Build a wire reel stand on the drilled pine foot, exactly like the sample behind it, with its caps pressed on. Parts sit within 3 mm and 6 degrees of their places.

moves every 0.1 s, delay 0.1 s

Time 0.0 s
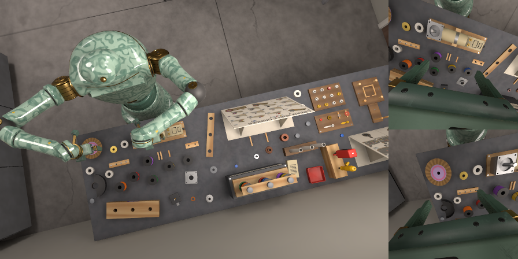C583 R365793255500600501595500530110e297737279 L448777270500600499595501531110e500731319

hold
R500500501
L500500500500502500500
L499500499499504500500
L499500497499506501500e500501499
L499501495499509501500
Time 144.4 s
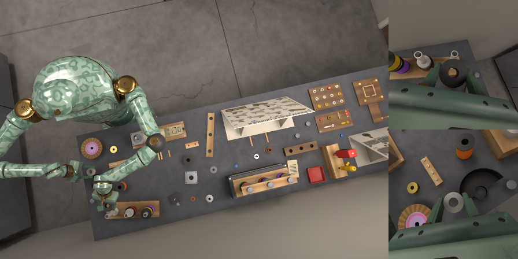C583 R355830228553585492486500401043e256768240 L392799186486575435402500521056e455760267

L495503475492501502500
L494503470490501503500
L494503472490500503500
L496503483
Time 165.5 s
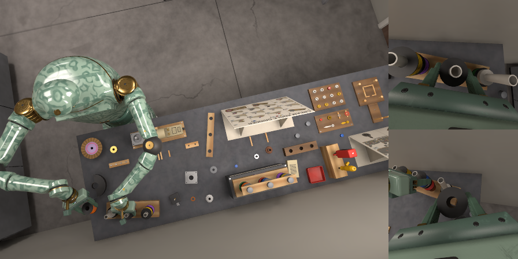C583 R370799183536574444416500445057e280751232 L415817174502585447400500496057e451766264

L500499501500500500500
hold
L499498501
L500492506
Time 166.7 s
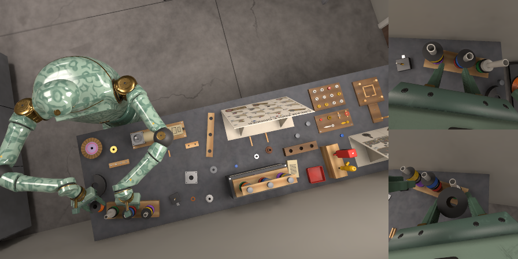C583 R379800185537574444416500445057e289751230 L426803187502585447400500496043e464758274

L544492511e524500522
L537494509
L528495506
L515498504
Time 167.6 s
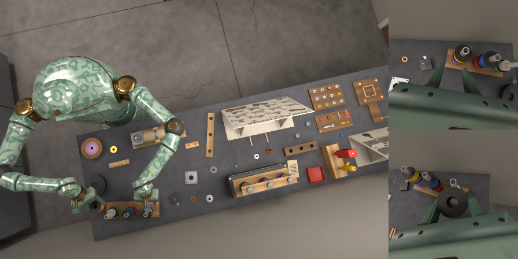C583 R380799186537574444416500445057e289751230 L446800192502585447400500496043e476758285

R516504470492500495500
R515503472492500495500
R509503484
R503503495498500498500
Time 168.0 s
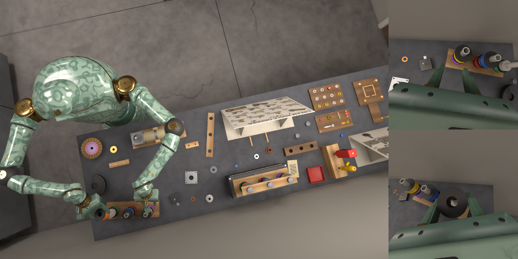C583 R386802174541566437416500445057e294757228 L446800192502585447400500496043e476758285

R501502498
R501501497500500500500
R501502498504500503500
R501503500509500506500
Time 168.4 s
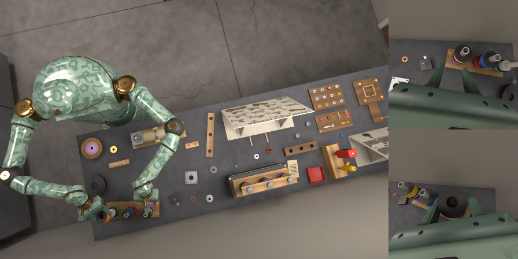C583 R387803172542565436416500445057e295759228 L446800192502585447400500496043e476758285

R500502500511500508500
R500502500512500508500
R500503500512500507500
R501504500510500507500
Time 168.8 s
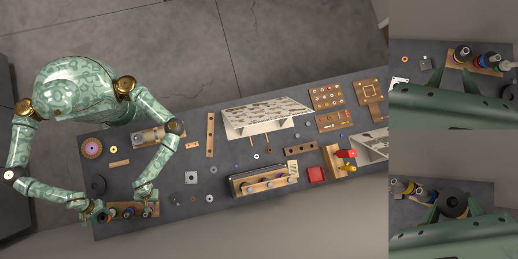C583 R387805171534578447416500445057e302757228 L446800192502585447400500496043e476758285

R501502501506500504500
hold
hold
hold
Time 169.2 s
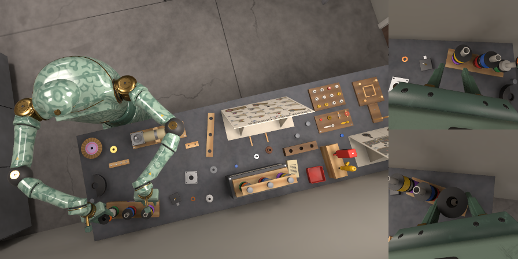C583 R388806171529585456416500445057e307757228 L446800192502585447400500496043e476758285

hold
R502518502e502505499
R503536503
R502535503
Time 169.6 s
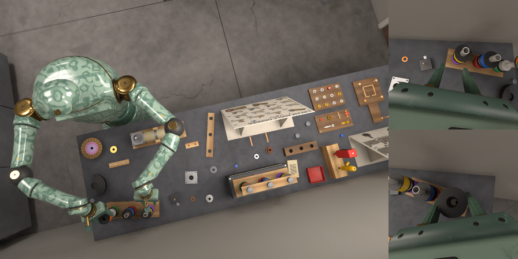C583 R388809171529585456416500445057e307758228 L446800192502585447400500496043e476758285

R500523502
R499510501
R500502501
hold
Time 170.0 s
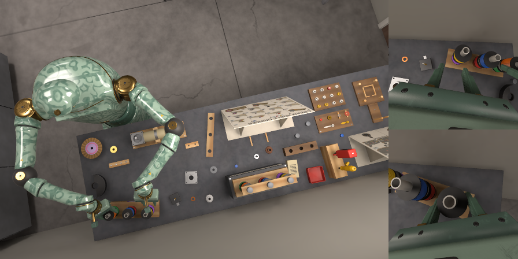C583 R388821172529585455416500445057e308763227 L446800192502585447400500496043e476758285

hold
R500501501500500500517
hold
hold
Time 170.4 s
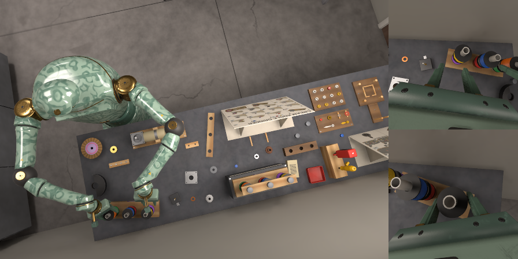C583 R389821172529585455416500445074e308763227 L446800192502585447400500496043e476758285

hold
R499498502
R495493507
R491486514
R485478523
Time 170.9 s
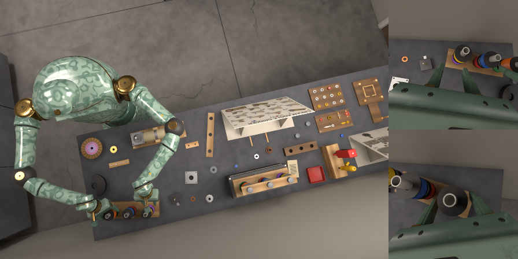C583 R388820173529585455416500445074e306762227 L446800192502585447400500496043e476758285

R480474529500501500482
R476481524500503500500e474480505
R471493516501505501500e475484506
R463500515501508501500e469489507
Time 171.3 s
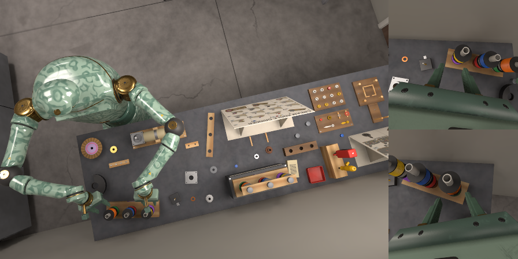C583 R380811183529584454415500447056e295754228 L446800192502585447400500496043e476758285

R455500518501510500500
R451500520501510500500
R450499519500510501500
R451500519500511501500
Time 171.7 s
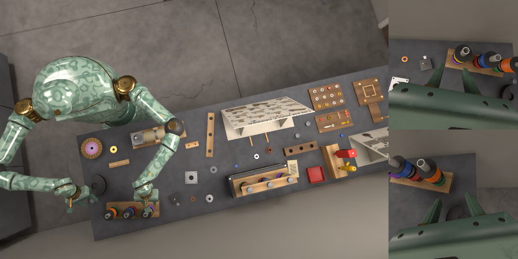C583 R362811190523584451409501458056e280750232 L446800192502585447400500496043e476758285

R453500519501511501500
R459501516501509501500
R468500513501507501500
R482500507
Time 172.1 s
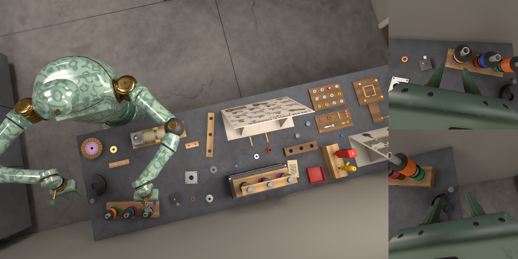C583 R342811198515584449404500472056e264750239 L446800192502585447400500496043e476758285

hold
R500500500500501500500
hold
R499499501
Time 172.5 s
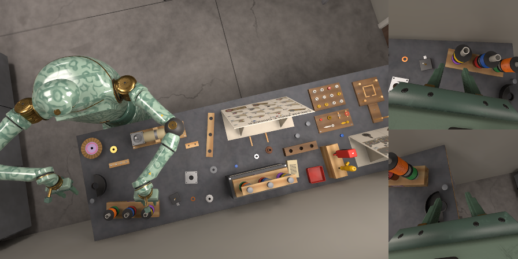C583 R337811199513585449403500476056e261750241 L446800192502585447400500496043e476758285

hold
B500505500
B498513500
B497522500
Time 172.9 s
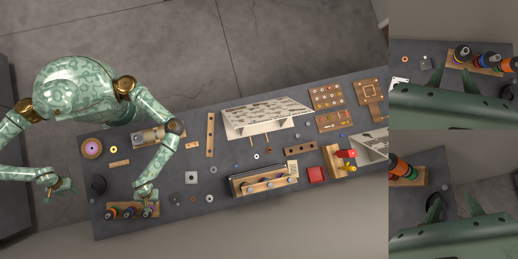C583 R337811199513585449403500476056e261750241 L446800192502585447400500496043e477758285

B496531500
B494539500
B493545500
B493550499
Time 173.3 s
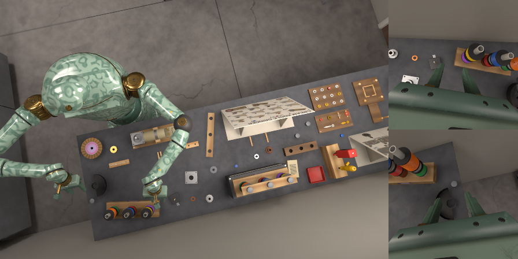C583 R350811204513585449403500476056e273750246 L458800197502585447400500496043e489758290

B492553499
B492555500
B492555500
B493553500
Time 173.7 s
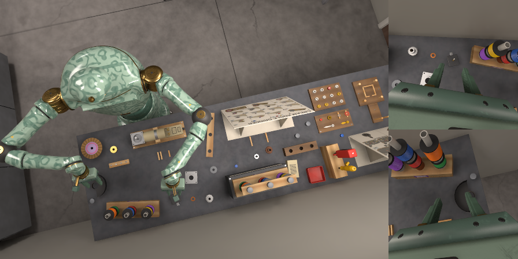C583 R371811214513585449403500476056e294750255 L480800206502585447400500496043e510758299

B493549500
B494543500
B495536500
B496529500
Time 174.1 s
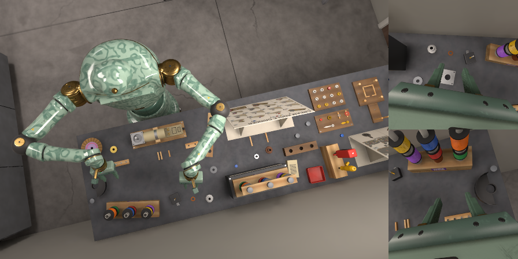C583 R391811222513585449403500476056e314750263 L500800214502585447400500496043e530758307

B497520500
B498510500
B499505500
B499509500
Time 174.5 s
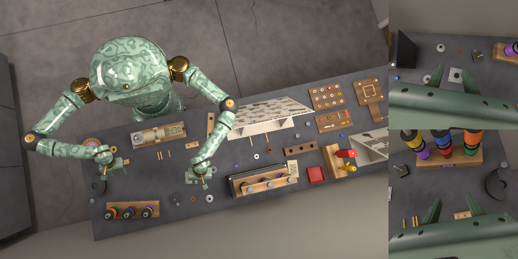C583 R400811226513585448403500476056e323750267 L509800218502585447400500496043e539758311

B497518500
B496528500
B495536500
B494542500
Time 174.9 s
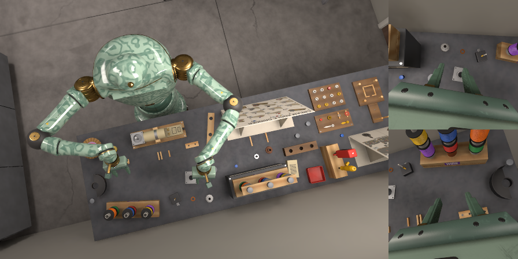C583 R407811228513585449403500476056e330750270 L515800221502585447400500496043e546758314

B493547500
B493552500
B492554501
B492554501
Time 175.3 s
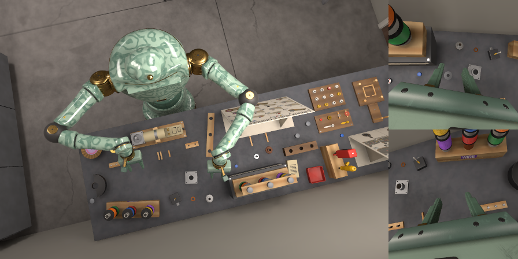C583 R426811236513585449403500476056e349750278 L534800228502585447400500496043e565758322

B492553500
B493551500
B493546500
B494539500
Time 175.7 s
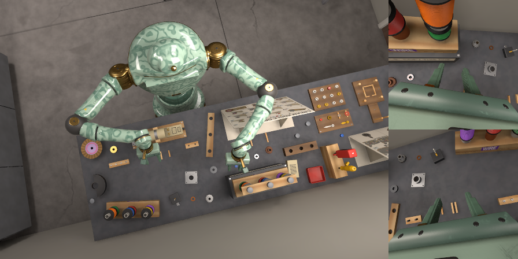C583 R448811245513585449403500476056e371750287 L556800238502585447400500496043e587758331

B496531501
B497523500
B498514500
B499507500
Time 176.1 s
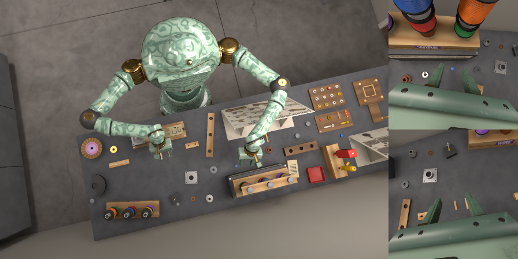C583 R461811251513585449403500476056e384750292 L570800243502585447400500496043e600758337

B499507500
B498514500
B496524500
B495533500
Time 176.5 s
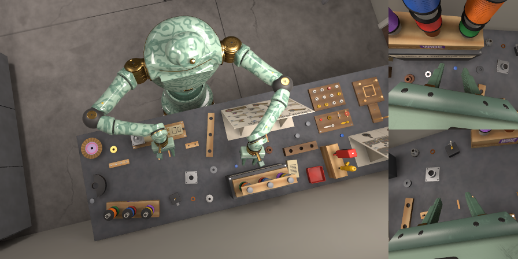C583 R464811252513585449403501476056e388750294 L573800245502585447400500496043e604758338

B494540500
B494546499
B493550499
B492553500
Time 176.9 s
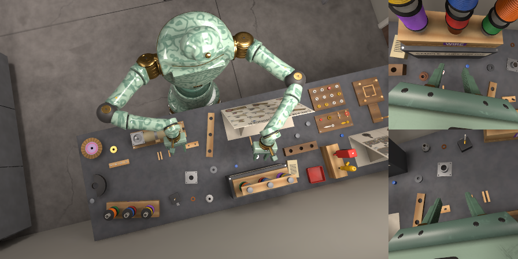C583 R481811259513585449403500476056e404750301 L589800252502585447400500496043e620758345

B492555500
B492554499
B493551499
B494547500
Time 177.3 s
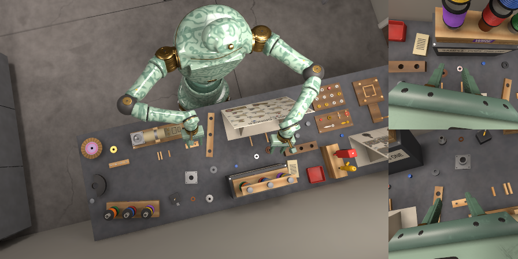C583 R503811269513585449403500476056e426750310 L612800261502585447400500496043e642758354

B494542500
B495535500
B496526500
B497517500
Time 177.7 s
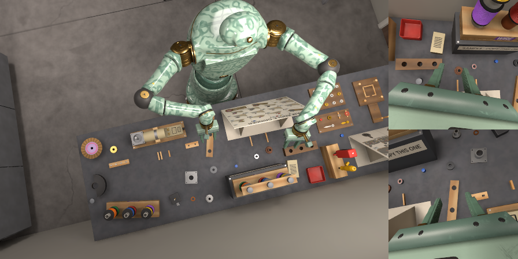C583 R520811276513585448403500476056e443750317 L629800268502585447400500496043e659758361

hold
hold
hold
hold
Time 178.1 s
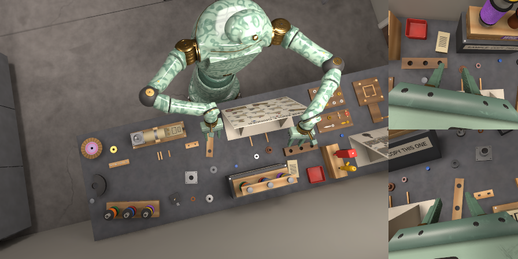C583 R524811277513585449403500476056e447750319 L632800269502585447400500496043e663758363

hold
hold
hold
hold
